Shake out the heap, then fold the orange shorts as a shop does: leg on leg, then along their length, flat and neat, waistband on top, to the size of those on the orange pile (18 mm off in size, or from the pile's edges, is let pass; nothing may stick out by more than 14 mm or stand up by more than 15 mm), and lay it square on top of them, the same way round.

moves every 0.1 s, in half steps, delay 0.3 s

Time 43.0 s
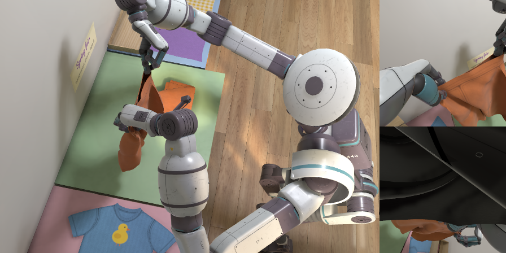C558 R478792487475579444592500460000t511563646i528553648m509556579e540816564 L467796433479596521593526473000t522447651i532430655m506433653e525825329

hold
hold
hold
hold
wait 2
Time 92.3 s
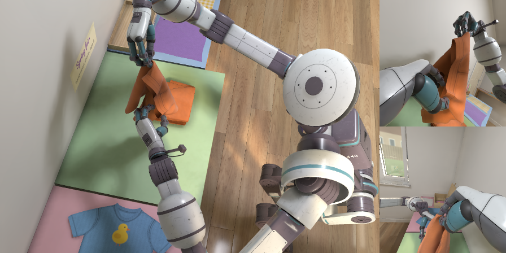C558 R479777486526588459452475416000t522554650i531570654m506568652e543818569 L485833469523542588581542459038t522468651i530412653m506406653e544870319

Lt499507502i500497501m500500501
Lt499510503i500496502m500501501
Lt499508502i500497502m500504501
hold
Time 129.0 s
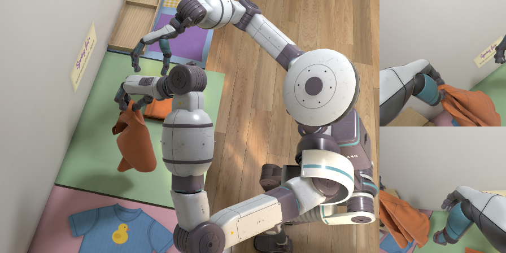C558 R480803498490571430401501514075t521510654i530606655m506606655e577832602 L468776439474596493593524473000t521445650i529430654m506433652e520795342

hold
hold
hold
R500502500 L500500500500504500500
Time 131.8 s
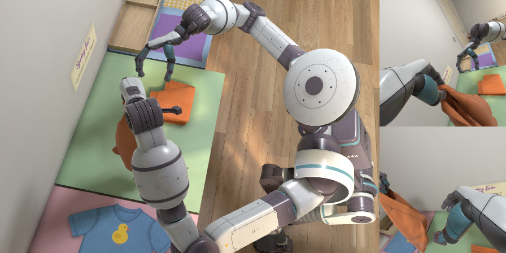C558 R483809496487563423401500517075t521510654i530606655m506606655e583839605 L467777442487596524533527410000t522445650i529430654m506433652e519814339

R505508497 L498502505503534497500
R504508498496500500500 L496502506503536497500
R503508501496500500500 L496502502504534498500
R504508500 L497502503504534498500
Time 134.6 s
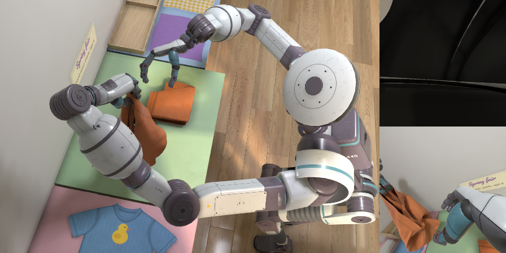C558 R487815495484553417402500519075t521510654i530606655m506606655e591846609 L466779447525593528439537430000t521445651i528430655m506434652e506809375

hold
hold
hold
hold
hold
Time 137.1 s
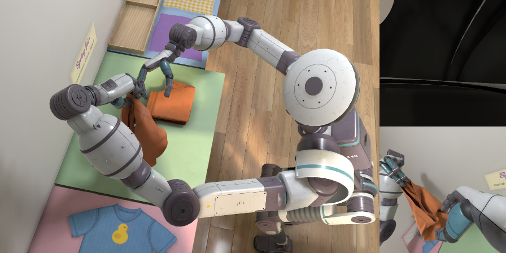C558 R485818482510540409401498488056t521520653i530597654m506596654e582857600 L466779447525593528439537430000t521445651i528430655m506434652e506809375

R497504484494488501500t500506499i500496500m500499500
R498504486496490500500t501515497i500491498m500496499
R498502490t500501500i500499500m500499500
R500502496498498501500t500502500i500497500m500498500
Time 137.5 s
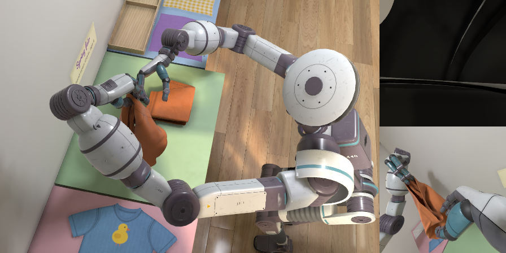C558 R484819478520535409403496477044t522525653i530590655m506590654e577863595 L466779447525593528439537430000t521445651i528430655m506434652e506809375

Rt499493502i500504501m500501501
hold
hold
Rt500499500
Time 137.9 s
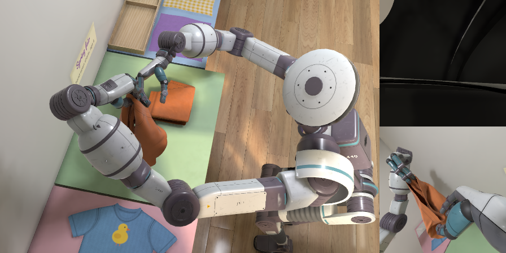C558 R484819476525533409404495472034t522532653i530585654m506588654e575865592 L466779447525593528439537430000t521445651i528430655m506434652e506809375

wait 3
R502502495
R502504490
R504506485
R506508484
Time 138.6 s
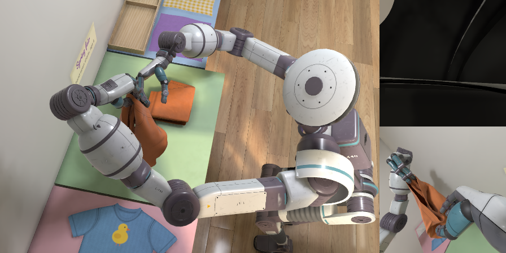C558 R484819476525533409404495472040t521528653i530588655m506588655e575865592 L466779447525593528439537430000t521445651i528430655m506434652e506809375

R507508481
R506508480
R505510478
R505510478e497498497
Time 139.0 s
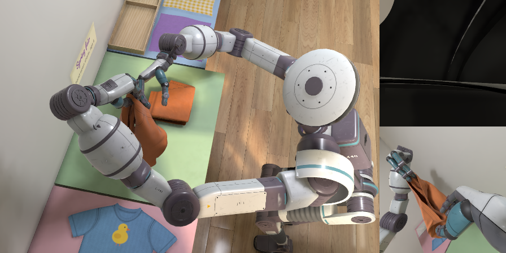C558 R485820473525533409404495472040t521528653i530588655m506588655e574866592 L466779447525593528439537430000t521445651i528430655m506434652e506809375

R507510477
R508508479
R507510477
R506508480
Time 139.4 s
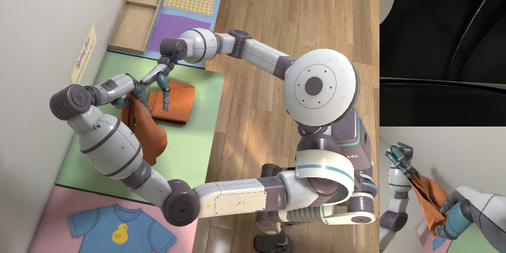C558 R486822469525533409404495472040t521528653i530588655m506588655e574867591 L466779447525593528439537430000t521445651i528430655m506434652e506809375

R504506480
R505506482
R503504483
R502504486t500503500i500498500m500498500
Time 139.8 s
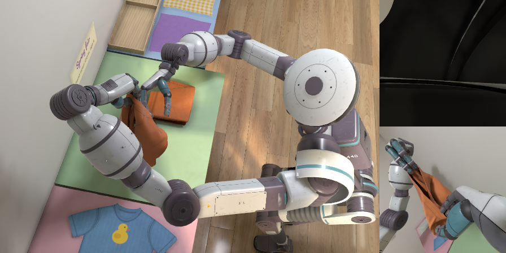C558 R487824465525533409404495472040t521528653i530588655m506588655e573867590 L466779447525593528439537430000t521445651i528430655m506434652e506809375

R500502491i500499500m500499500
R497502495t501509498i500495499m500497499
R495500498t500503500i500497500m500497500
R495500498t500503500i500496500m500495500
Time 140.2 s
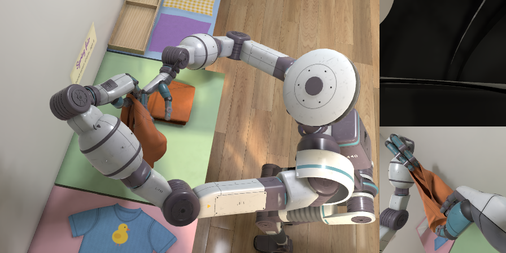C558 R488825461525533409404495472039t521528653i530588655m506588655e572868589 L466779447525593528439537430000t521445651i528430655m506434652e506809375

R495500498i500497500m500496500
R494500496t500502500i500499500m500499500
Rt501512497i500493498m500497498
R497500497t500501500i500498500m500497500
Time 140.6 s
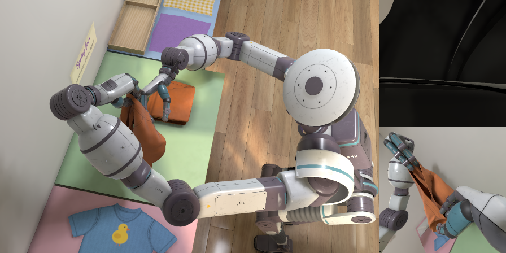C558 R487825460525533409404495472029t522534653i530584654m506584655e571868588 L466779447525593528439537430000t521445651i528430655m506434652e506809375

R495500498t499502501i500498501m500496501
R494500496i500499501m500497501
R495500498t500503500i500496500m500495500
R495500498t500505500i500495500m500495500
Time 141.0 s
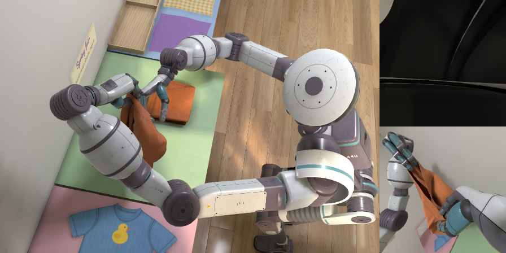C558 R486825460525533409404495472018t522541652i530578653m506580653e570868587 L466779447525593528439537430000t521445651i528430655m506434652e506809375

R495500498t500505500i500496500m500495500
R496500495t500504500i500496500m500495500
R496500495t500505500i500495500m500495500
R497500497t500505500i500495500m500495500
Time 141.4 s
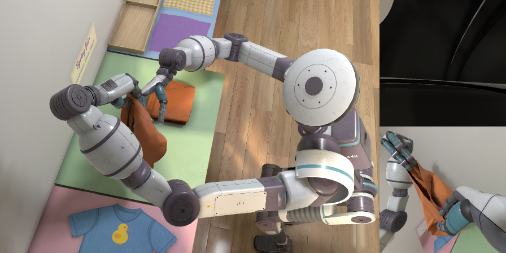C558 R485825459525533409404495472014t522541653i530576654m506575655e569868587 L466779447525593528439537430000t521445651i528430655m506434652e506809375

R497500499i500495500m500495500
Rt500505500i500495500m500495500
Rt500505500i500495500m500494500
Rt500505500i500494500m500495500
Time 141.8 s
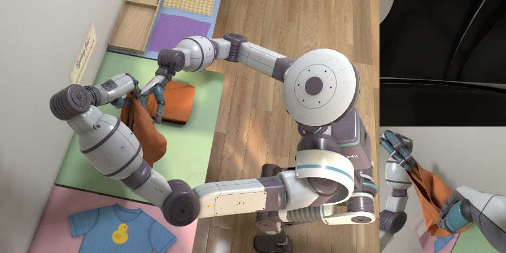C558 R484825458525533409404495472002t522547653i530570655m506569655e568868586 L466779447525593528439537430000t521445651i528430655m506434652e506809375

Rt500505499i500494499m500499499
Rt501512496i499492497m500497498
Rt502522492i499486494m500493497
Rt504532486i499479490m501490495
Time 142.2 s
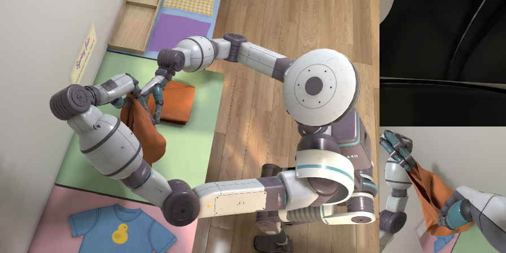C558 R484825458525533409404495472000t521551654i530566655m506563655e568868586 L466779447525593528439537430000t521445651i528430655m506434652e506809375

Rt504532486i499478490m501490495
hold
hold
hold
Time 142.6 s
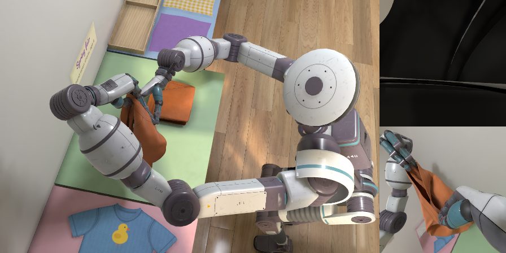C558 R484825458525533409404495472000t520553653i529565655m506560654e568868586 L466779447525593528439537430000t521445651i528430655m506434652e506809375

hold
hold
hold
hold
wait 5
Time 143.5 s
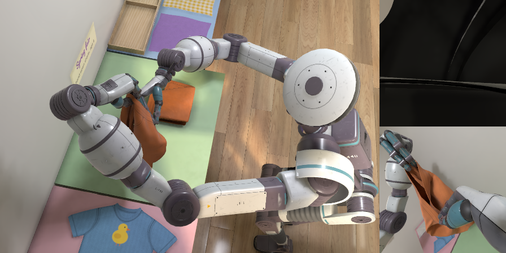C558 R484825458525533409404495472000t520554653i529565655m505560654e568868586 L466779447525593528439537430000t521445651i528430655m506434652e506809375

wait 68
R495494518t505529487i500479491m501493496
R491486533t504519492i500486494m501496497
R487482548t502502498i501498498m500504500
R486482551t502498500i501498499m501504501e509486515
R486482551t501495500i501502500m500506501
R487484543t501497501i501500500m500504501
R492490530497498495500t501495500i500504500m500506500
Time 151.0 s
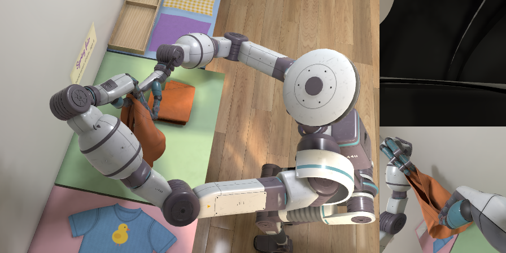C558 R483823464525533409404495472000t520553653i529566655m505561654e570867587 L466779447525593528439537430000t521445651i528430655m506434652e506809375

R496494520492498488500t501499500i500501500m500502500
R499498512487498482500t500496500i500504500m500504500 L500496500502498499500
R499500512486500480500t500499500i500501500m500501500 L500492500
R500500509485500478500t500495500i500505500m500504500 L500488500501498497500
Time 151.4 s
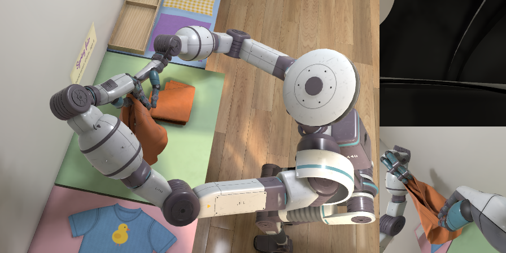C558 R480820473525532409404495472000t521549653i530567655m506567655e571865590 L466779447525593528439537430000t521445651i528430655m506434652e506809375

R500498509485498476500t500499500i500501500m500501500 L500486500503498497500
R500500509482498475500t500496500i500504500m500504500 L500486500
R500500509481498473500t500499500i500501500m500501500 L499486498504498498500
R502500508481498473500t500496500i500504500m500504500 L502484499504498498500
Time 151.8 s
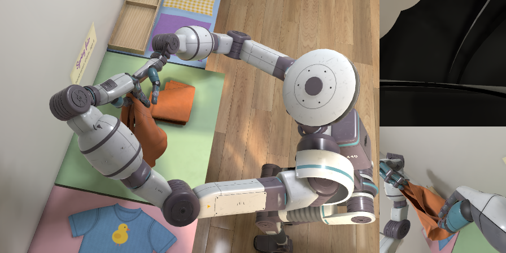C558 R480819475529520406404506471005t521545653i530571655m506571654e572867590 L466778447525592529440538430000t521445651i529430655m506434652e506809375

R502500508481498473500t500499500i500501500m500501500e512512501 L502482499504496498500
R503502507481498473500t500496500i500504500m500504500 L502482499504496498500
R503502507481498473500t500499500i500501500m500501500 L499480498503496497500
R504504505481498473500t500496500i500504500m500504500 L499482498503496497500
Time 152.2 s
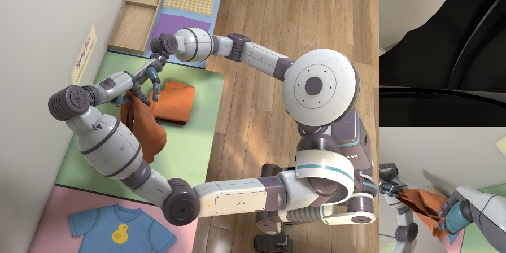C558 R480818477533502406407520468011t521542653i530574655m506574654e574871589 L466775447526591532442541430000t521445651i529430655m505434652e506808375

R504502505481498473500t500499500i500501500m500501500 L500480500504496498500
R504500505481498473500t500496500i500504500m500504500 L500482500504496498500
R506500504480498472500t500499500i500501500m500501500 L499480498505496497500
R508502503482498471500t501496500i500504500m500504500 L499480498505496496500
